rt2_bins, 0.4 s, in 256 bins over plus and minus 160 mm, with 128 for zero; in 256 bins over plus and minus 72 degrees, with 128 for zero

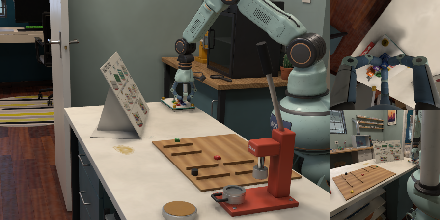R 293 -456 41, 0 0 -100, 97 24 0, 18, tips 0 -17 132, 15 8 132, -15 8 132. Base. Camera 1094 1587 590, -32 -91 -26, -95 32 2

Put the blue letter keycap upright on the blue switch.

0 129 128 126 128 128 127 248 128 128 128 128 128 128 128 128 128 128 128 128
